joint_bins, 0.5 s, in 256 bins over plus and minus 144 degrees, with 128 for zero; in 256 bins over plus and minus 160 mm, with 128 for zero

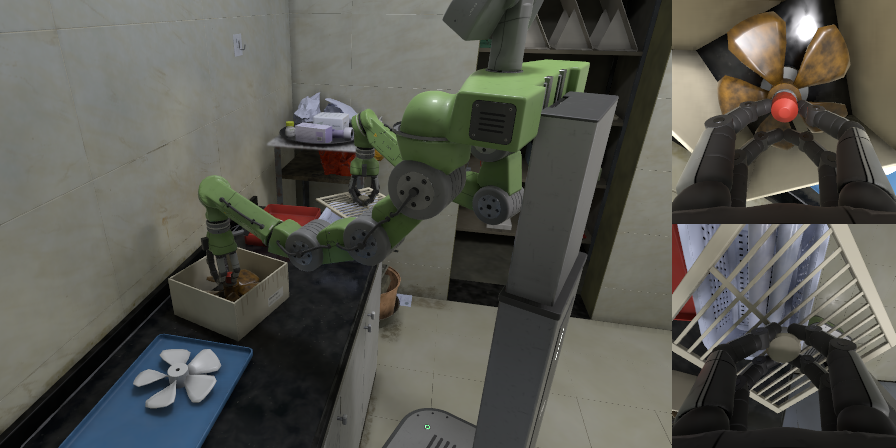R joints 10 -11 95 32 113 157 -108, 506 -273 196, 0 0 -100, -87 -50 0, 6, tips 20 -10 145, 18 12 145, -18 8 145, -18 -10 145. L joints 3 37 17 54 127 139 106, 642 228 101, 0 1 -100, -95 31 0, 23, tips 18 20 146, 18 -19 147, -18 -7 142, -18 6 143. Torso joints 640. Base. Camera -235 938 788, 52 -74 -43, -82 -58 0

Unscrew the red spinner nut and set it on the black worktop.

128 128 128 128 128 128 128 0 128 128 128 128 128 128 128 128 128 128 127 128 128 127 126 133 125 132 158 16 128 130 129 128 123 130 128 123 130 128 132 130 128 128 128 128
